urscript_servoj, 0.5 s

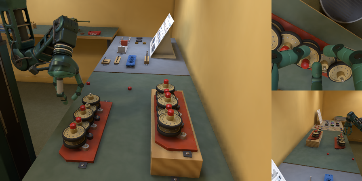R joints 19 -4 134 -40 -109 -131, 303 -145 125, -1 0 -100, -3 100 0, 26, tips 0 -21 152, 18 11 152, -18 11 152. Torso joints 725. Base. Camera 598 -785 500, -7 89 -46, 100 9 2
servoj([0.3238, -0.0774, 2.3407, -0.6914, -1.8975, -2.2779])
rq_move(210)
set_thumb([0.000, -0.021, 0.152])
set_index([0.018, 0.011, 0.152])
set_middle([-0.018, 0.011, 0.152])
set_torso([0.725])
set_base([0.000, 0.000, 0.0000])

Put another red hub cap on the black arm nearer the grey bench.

servoj([0.0234, -0.0629, 2.3186, -0.7499, -1.9362, -2.1660])
rq_move(203)
set_thumb([0.000, -0.023, 0.152])
set_index([0.020, 0.012, 0.152])
set_middle([-0.020, 0.012, 0.152])
set_base([0.000, 0.000, -0.0002])
